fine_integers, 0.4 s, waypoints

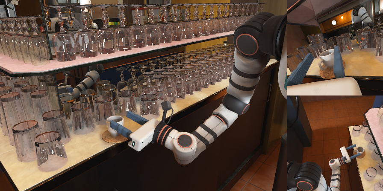R 330 -429 70, 37 -89 25, -92 -38 0, 72. Camera 657 175 392, -51 -79 -35, -83 55 -4
33031,-42858,6960,12596,-8478,16357,7165

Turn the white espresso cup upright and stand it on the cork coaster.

31511,-39162,10109,12541,-8452,16370,7165
